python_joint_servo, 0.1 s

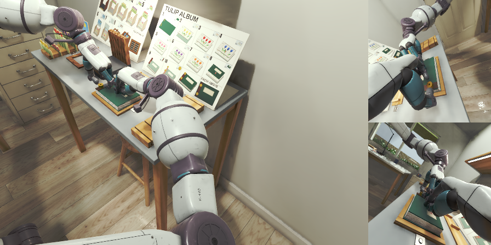R joints 97 23 -71 96 114 -41 -52, 653 241 44, -8 58 -81, -11 81 58, 0, tips 23 62 150, 35 69 156, 9 67 156. L joints 141 79 -113 117 113 -51 -41, 609 325 40, 0 -1 -100, -38 93 -1, 17, tips 24 -32 133, 26 -84 135, 9 -54 91. Torso joints 300. Base. Camera 369 -446 578, 48 54 -69, 78 -62 6
right.servo_j([1.691, 0.398, -1.234, 1.673, 1.987, -0.715, -0.899])
right.gripper.move(0.000)
right.move_thumb(0.023, 0.062, 0.150)
right.move_index(0.035, 0.069, 0.156)
right.move_middle(0.009, 0.067, 0.156)
left.servo_j([2.456, 1.387, -1.973, 2.041, 1.966, -0.890, -0.713])
left.gripper.move(0.017)
left.move_thumb(0.024, -0.032, 0.133)
left.move_index(0.026, -0.084, 0.135)
left.move_middle(0.009, -0.054, 0.091)
torso.move(0.300)
base.move(0.000, 0.000, 0.000)

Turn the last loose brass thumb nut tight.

right.servo_j([1.688, 0.395, -1.240, 1.667, 1.982, -0.715, -0.902])
right.move_thumb(0.021, 0.058, 0.152)
right.move_index(0.033, 0.061, 0.153)
right.move_middle(0.009, 0.062, 0.153)
left.servo_j([2.455, 1.386, -1.973, 2.038, 1.968, -0.890, -0.715])
left.gripper.move(0.015)
left.move_thumb(0.025, -0.033, 0.133)
left.move_index(0.026, -0.083, 0.135)
left.move_middle(0.009, -0.054, 0.092)
